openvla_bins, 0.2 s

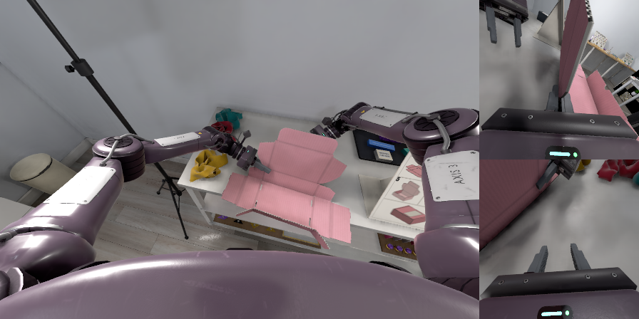R 288 -34 720, -69 58 43, -31 -78 55, 44. L 115 41 649, 86 51 -2, -31 49 -82, 3. Base. Head 0 54. Camera 611, 0 -58 -82

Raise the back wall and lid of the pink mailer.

128 128 128 128 128 128 103 123 129 127 132 124 119 0 128 128 128 128 128
